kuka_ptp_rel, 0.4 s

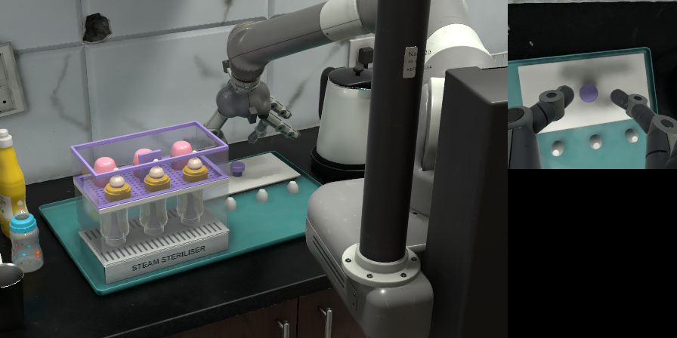R joints 24 79 61 75 101 -59 -22, 834 90 110, 43 -3 -90, 7 -99 7, 47, tips 0 -36 176, 30 124 157, 0 34 178, -30 122 159. Torso joints 884. Base. Camera -810 524 874, 86 -25 -44, -27 -96 1

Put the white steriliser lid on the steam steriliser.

PTP_REL {A1 -0.35, A2 1.02, A3 -0.34, A4 -0.70, A5 -0.89, A6 0.50, A7 0.03}
GRIP(47.2)
SET_torso({t1 -0.9})
